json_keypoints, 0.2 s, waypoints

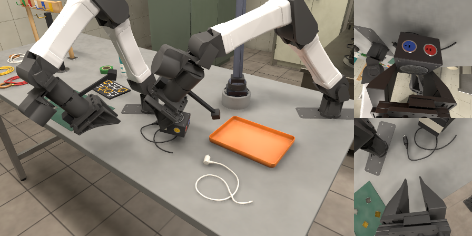R 231 -366 70, -31 46 -83, 87 50 -5, 31. L 226 -214 62, -25 -61 -75, 97 -21 -15, 60. Camera 898 -97 488, -84 -11 -52, -11 99 -4
{"right": {"points": [268.3, -420.8, 170.0, 209.3, -378.2, 71.2, 253.5, -352.9, 68.8]}, "left": {"points": [255.5, -141.0, 152.7, 264.2, -222.4, 56.3, 186.9, -205.4, 68.2]}}

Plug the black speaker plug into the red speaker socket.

{"right": {"points": [253.5, -403.7, 169.7, 196.1, -362.1, 69.6, 240.3, -336.7, 67.8]}, "left": {"points": [269.9, -128.5, 155.6, 270.3, -213.3, 63.8, 203.1, -202.1, 79.9]}}
